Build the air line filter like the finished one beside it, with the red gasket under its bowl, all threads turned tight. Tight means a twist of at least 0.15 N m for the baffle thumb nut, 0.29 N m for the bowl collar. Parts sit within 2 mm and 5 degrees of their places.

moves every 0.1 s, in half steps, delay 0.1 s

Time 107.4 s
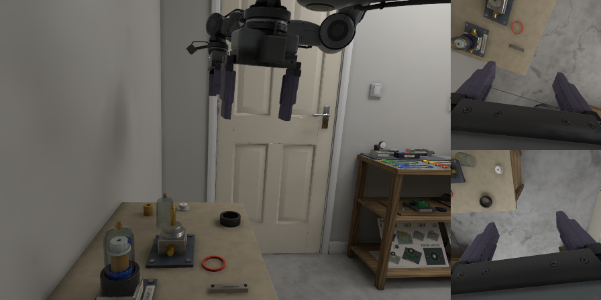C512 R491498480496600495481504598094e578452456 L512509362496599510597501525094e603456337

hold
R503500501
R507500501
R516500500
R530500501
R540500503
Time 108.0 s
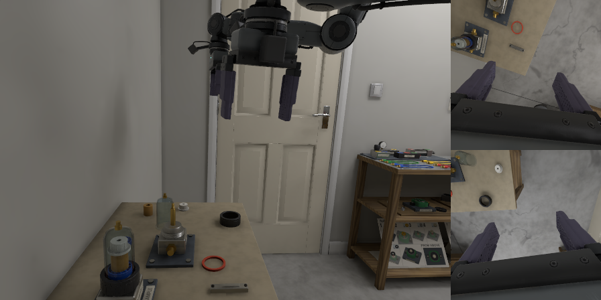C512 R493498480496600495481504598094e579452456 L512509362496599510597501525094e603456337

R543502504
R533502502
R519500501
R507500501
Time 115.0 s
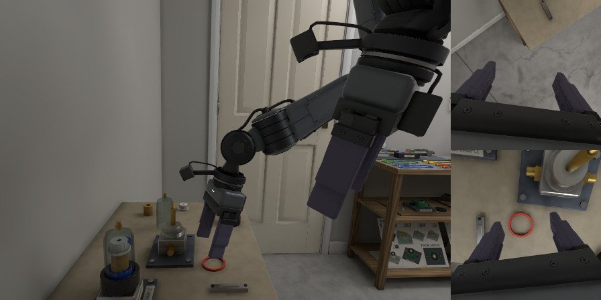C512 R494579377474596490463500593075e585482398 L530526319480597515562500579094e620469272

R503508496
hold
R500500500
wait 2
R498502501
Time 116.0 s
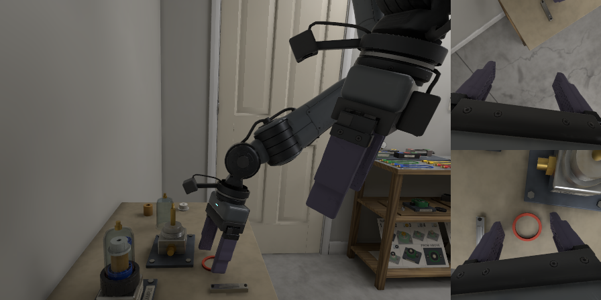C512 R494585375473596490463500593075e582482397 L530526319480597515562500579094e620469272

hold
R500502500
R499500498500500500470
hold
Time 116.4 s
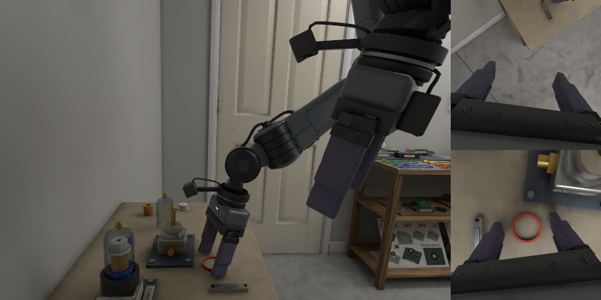C512 R494585375473596490463500593075e582482397 L530526319480597515562500579094e620469272

R500500500
hold
hold
R500500500500500500493
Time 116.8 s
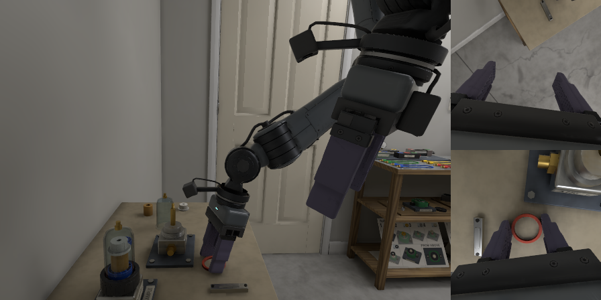C512 R494585375473596490463500593049e582482397 L530526319480597515562500579094e620469272

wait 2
R500496500
R498488501
R495468503e514498508
R489448506e517498511
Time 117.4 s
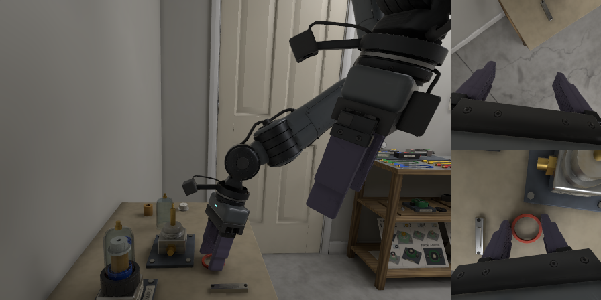C512 R494583375474596490463500593049e583482397 L530526319480597515562500579094e620469272

R479432512e516498507
R469424515e508500510
R463422516e500502512
R461424520e490504510
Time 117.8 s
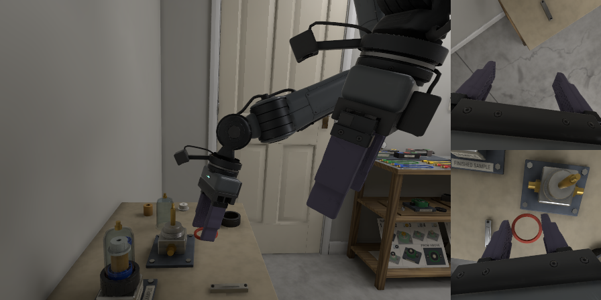C512 R489568378473596490463500593049e586481399 L530526319480597515562500579094e620469272

R451434523e477506508
R442450527e462508505
R440472528e456508499
R446492526500502500500e456506495
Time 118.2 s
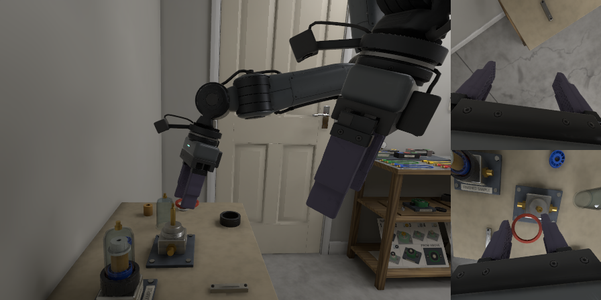C512 R476554384474596490463500593049e578483400 L530526319480597515562500579094e620469272

R467502514
R485504506
hold
hold
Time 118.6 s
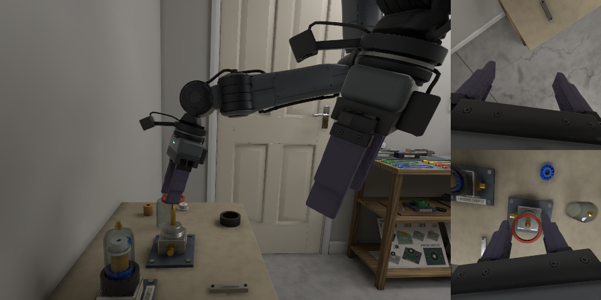C512 R471555386473596490464500593049e574484400 L530526319480597515562500579094e620469272

hold
R501504502
R501510502
R500524500
R500538500
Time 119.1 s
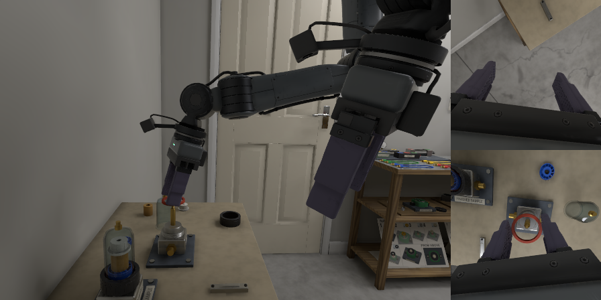C512 R471556387473596490464500593049e574484399 L530526319480597515562500579094e620469272

R500548500
R500550500
R500540500e489502501
R500528500
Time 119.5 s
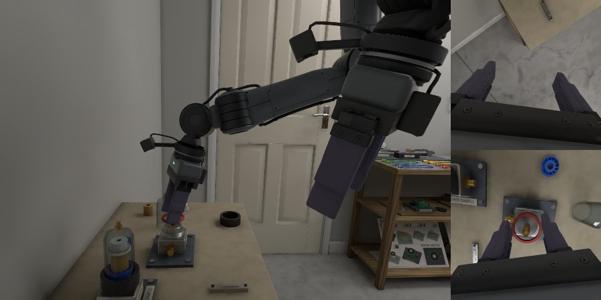C512 R471567386474596490464500593049e571484397 L530526319480597515562500579094e620469272

R501516502
R500506500
R500502500
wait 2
R500502500500500500510
R500502500500500500507
hold
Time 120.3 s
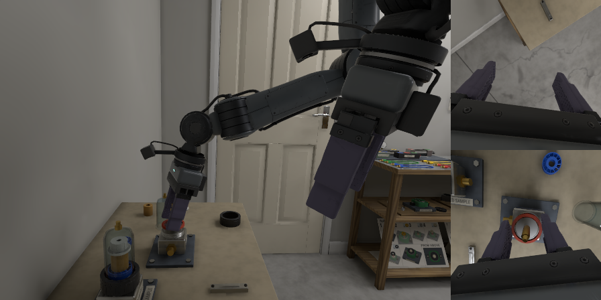C512 R471570387473596490464500593049e570484398 L530526319480597515562500579094e620469272

hold
hold
hold
R500498500
R500494500502500499500
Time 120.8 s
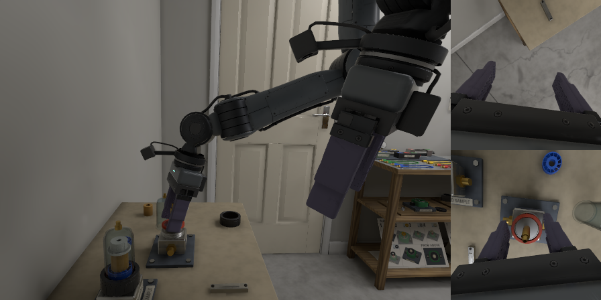C512 R471570387473596490464500593056e570484398 L530526319480597515562500579094e620469272

R503492501502500492500
R504496503506500483500
R504498503510500476500
R505500502511500474500
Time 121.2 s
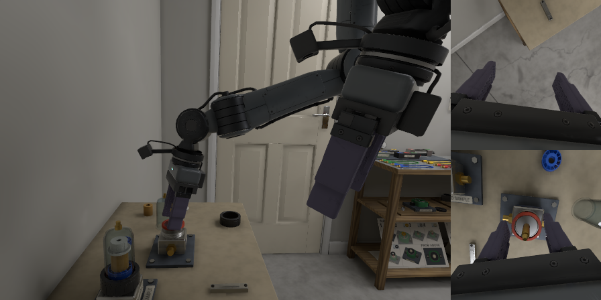C512 R472569387480598493464500593056e567484399 L530526319480597515562500579094e620469272

R506500503509500475500e455498505
R505500502505500481500
R504500498505500488500
R501500502
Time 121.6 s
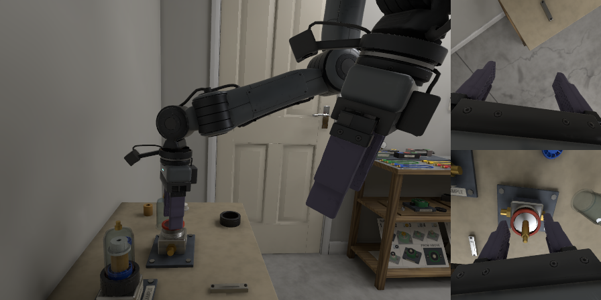C512 R473569387497600499464500593056e558484401 L530526319480597515562500579094e620469272

hold
hold
R500500500500500500486
hold
hold
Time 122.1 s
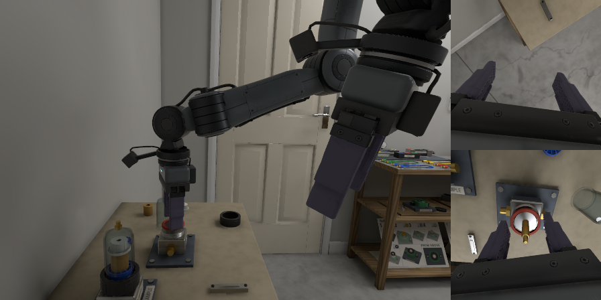C512 R473569387500600500464500593056e556484402 L530526319480597515562500579094e620469272

hold
hold
hold
R500502500
R500506500
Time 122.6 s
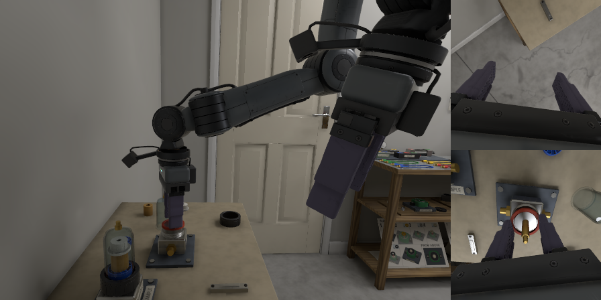C512 R473569387500600500464499593042e556484402 L530526319480597515562500579094e620469272

R499510498
R500512500
R500516500
R502520499
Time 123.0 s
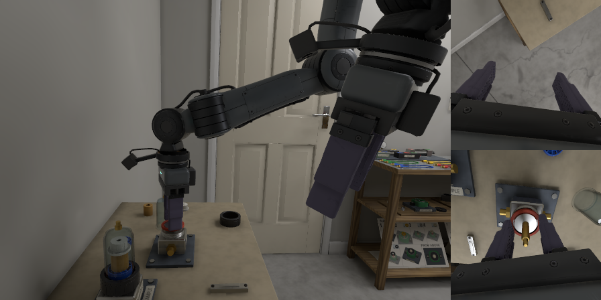C512 R473570387499600500464500593042e556484401 L530526319480597515562500579094e620469272

R503520501
R503520501
hold
R502514499
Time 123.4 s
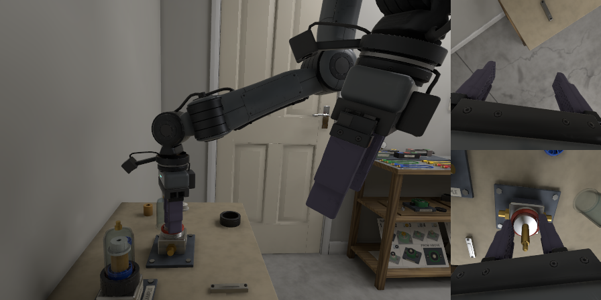C512 R473572387500600500464500593042e555484400 L530526320480597515562500579094e620469272

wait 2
R502508499500500500514
R502500499
R502480499
R502456499
R498442501499500503500
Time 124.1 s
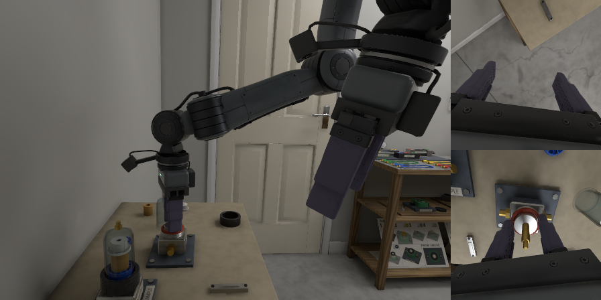C512 R473570387500600500464500593047e555484401 L530526319480597515562500579094e620469272

R490444503498500505500
R469466506496504509500
R446492509494506517506
R431524511492506523500e480494468
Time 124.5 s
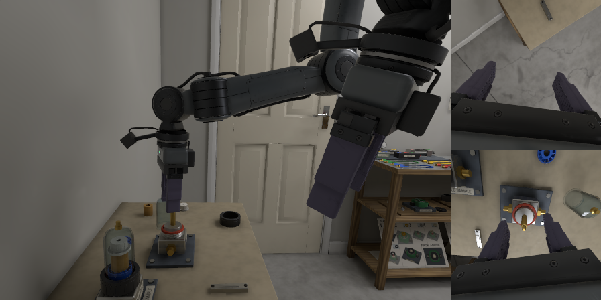C512 R470559388495600499465500594056e558484403 L530526319480597515562500579094e620469272

R429550512493506524500e466492468
R427562513491508525500e456488474
R428564510491508525500e448488488
R435562511493506524500
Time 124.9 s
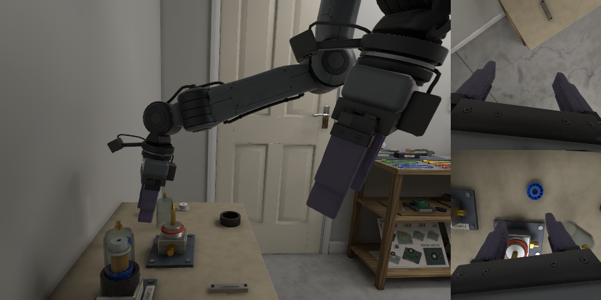C512 R454568391478597493470500595062e550482396 L530526319480597515562500579094e620469272

R445554508494506522500
R466534505496504514500
R485516502
R496508500499500503500
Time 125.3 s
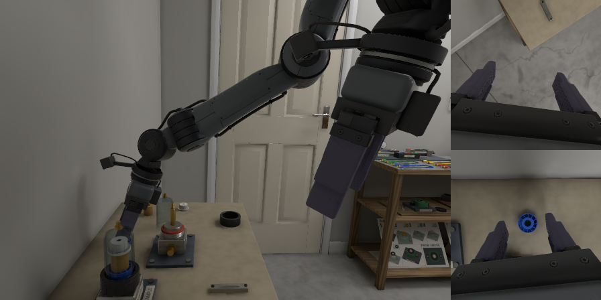C512 R442580393463593490474500597062e538480397 L530526319480597515562500579094e620469272

hold
hold
R501500502
hold
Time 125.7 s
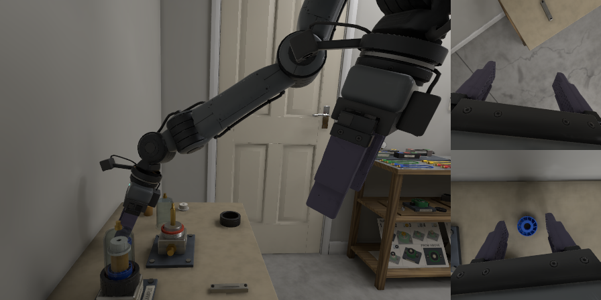C512 R442580393462592490474500597062e538480397 L530526319480597515562500579094e620469272

R500506500
R500512500502500499500
R498518501
R498522501500500500470
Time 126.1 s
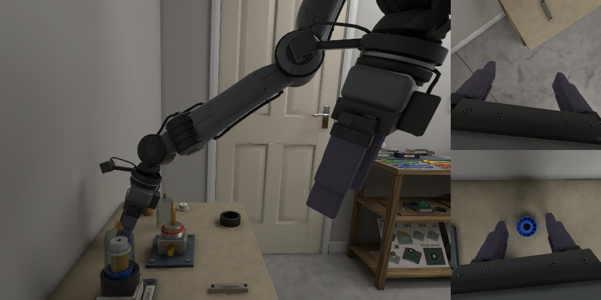C512 R442582393463592490474500597062e536479398 L530526319480597515562500579094e620469272

R500516500
R502508499
hold
hold
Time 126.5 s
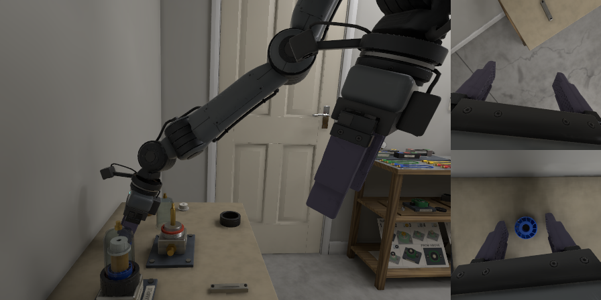C512 R442585393463592490474500597055e533478399 L530526319480597515562500579094e620469272

hold
hold
hold
R500500500499500498495
hold
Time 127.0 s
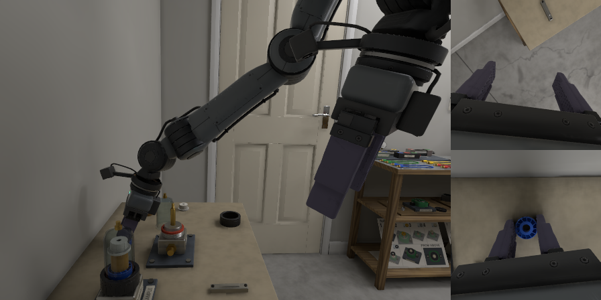C512 R442585393463592490474500597035e533478399 L530526319480597515562500579094e620469272

hold
hold
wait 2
R500496500
R502488499
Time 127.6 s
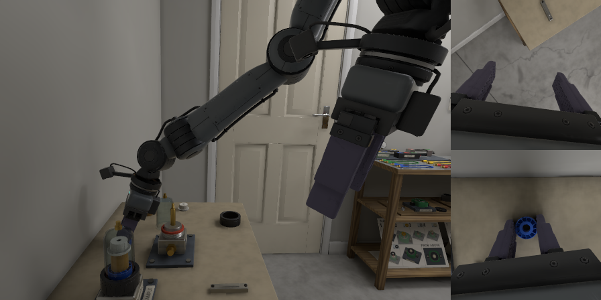C512 R441585393463593490474500597035e533478399 L530526319480597515562500579094e620469272

R508470498
R519450494500498500500
R537438493500496500500e585520489
R551434493500496500500e595520502
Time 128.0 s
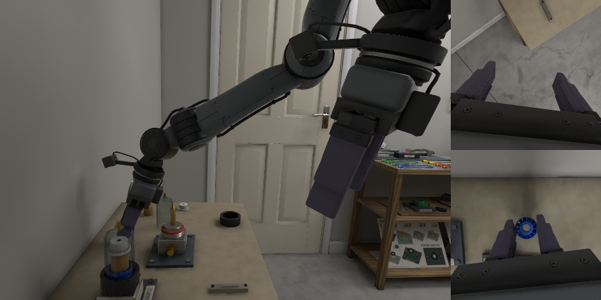C512 R444576392464592489473500596035e541480396 L530526319480597515562500579094e620469272

R557432491500494500500e592514502
R558430486500494500500e587508504
R560432485500494500500e584504506
R564442487500492500500
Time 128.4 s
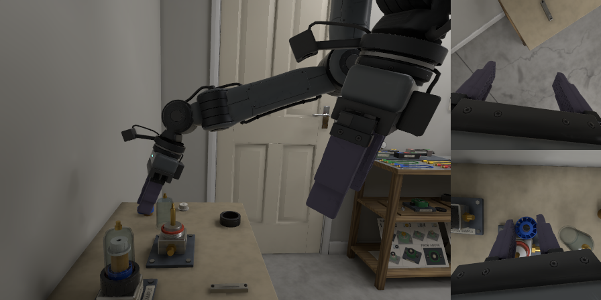C512 R457561389464592488469500595035e562484396 L530526319480597515562500579094e620469272

R564464487500492500500e567496506
R558484489500494500500e557494512
R538498495e534496508
R516504496
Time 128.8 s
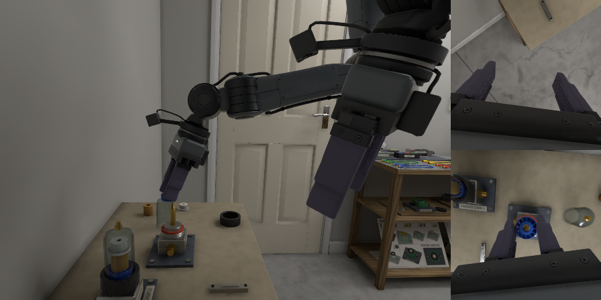C512 R471554387464592487465500594035e579483398 L531526320480597515562500579094e620469272

hold
hold
R501500502
hold
hold
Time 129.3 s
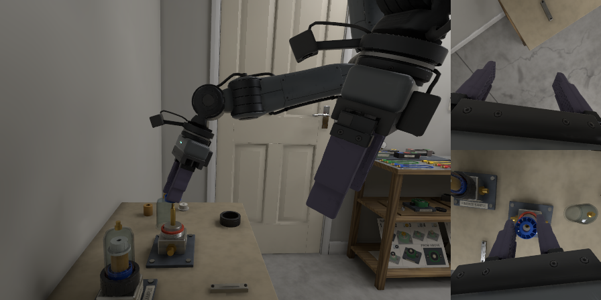C512 R472554387464592487465500594035e579483398 L530526319480597515562500579094e620469272

hold
R500504500
R500508500
R500514500
R500520500
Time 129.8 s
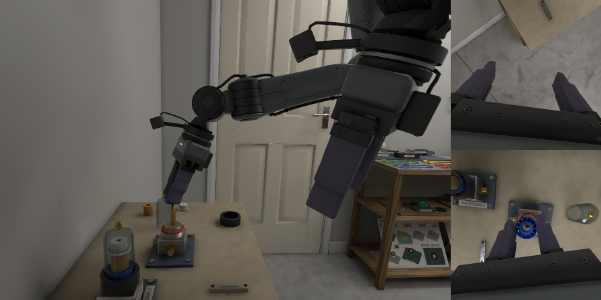C512 R472556387464593487465500594035e579483398 L530526319480597515562500579094e620469272

R500524500
R500526500
R499532498
R499538498
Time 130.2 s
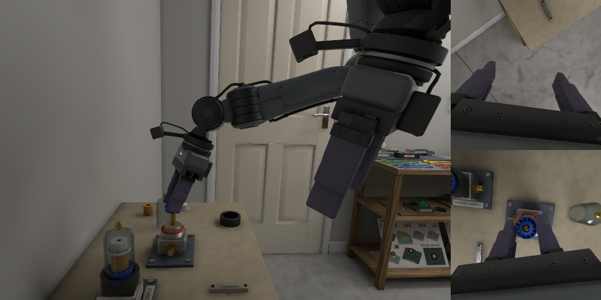C512 R472561387464592487465500594035e578483398 L530526319480597515562500579094e620469272

R500536500
R501528502e490504508
R502516499
R500508500
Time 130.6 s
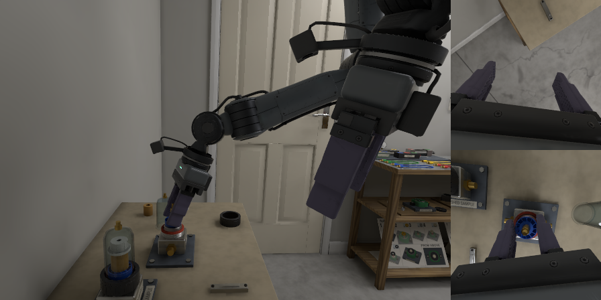C512 R472568387464592487465500594035e575483398 L530526319480597515562500579094e620469272

hold
hold
R500502500500498500515
hold
hold
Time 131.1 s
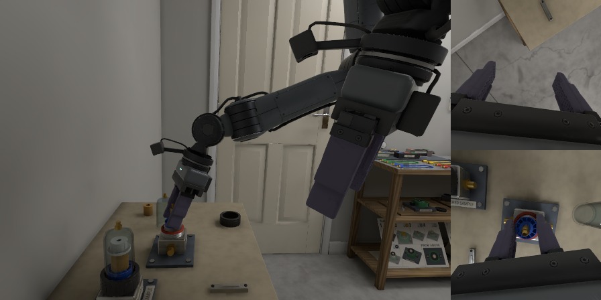C512 R471569387464592486464500593035e575483398 L530526319480597515562500579094e620469272

hold
hold
hold
hold
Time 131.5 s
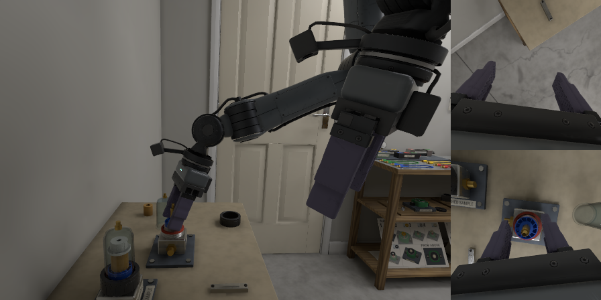C512 R471569387464592486464500593050e575483398 L530526319480597515562500579094e620469272

hold
R500494500
R500486500
R500470500
R499452503
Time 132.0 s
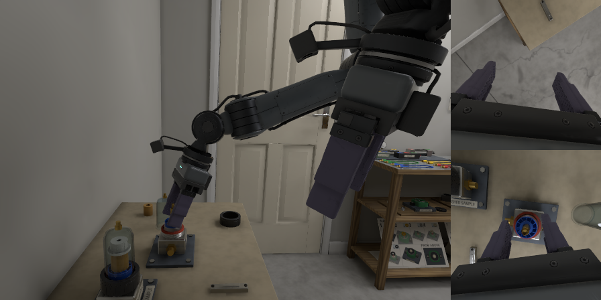C512 R471565387464592486464500593050e576483398 L530526319480597515562500579094e620469272

R495442512
R488444523499502498500
R473462547e482504505
R460482568
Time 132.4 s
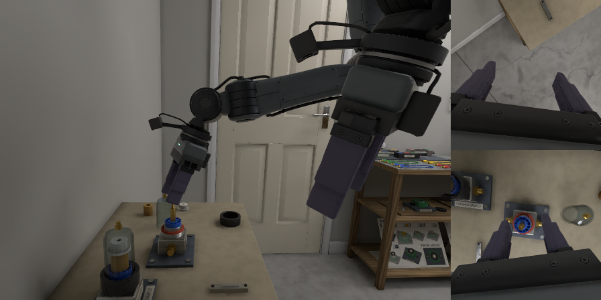C512 R469555390465592486464501593050e578483397 L530526319480597515562500579094e620469272

R454498582502502499500
R454510582
R453514585e439504518
R454516587500502500500e438502528
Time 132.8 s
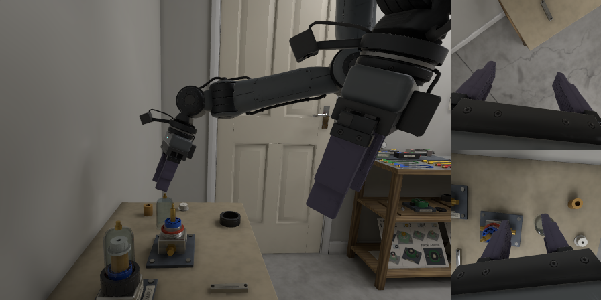C512 R459555408465593487465500594050e567484399 L530526319480597515562500579094e620469272

R454518587
R458524581e433494523
R464540568
R472558552500502500500
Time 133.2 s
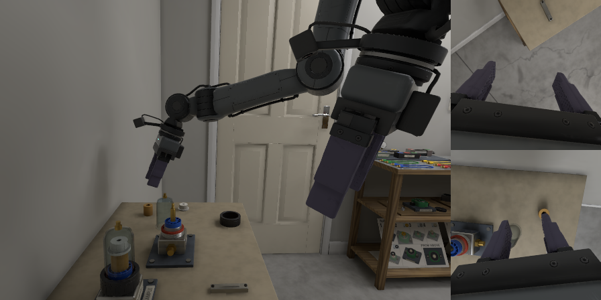C512 R450560427465593487466500594050e552484404 L530526319480597515562500579094e620469272

R484566536
R491564521
R497542506
R499518503
